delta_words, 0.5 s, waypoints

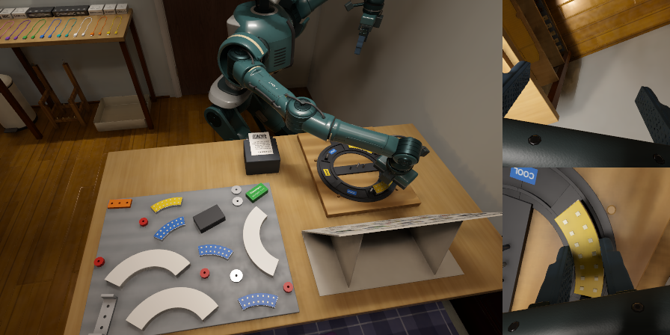R 455 732 569, 17 95 24, 64 8 -77, 29. L 442 526 1100, 0 100 0, 44 0 90, 110. Base. Camera 792, 1 76 65, 100 -1 0

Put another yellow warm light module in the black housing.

R left 1 down 7 near 2 tipnear 1 cw 1 tipright 1 close 29 L right 0 B500500500
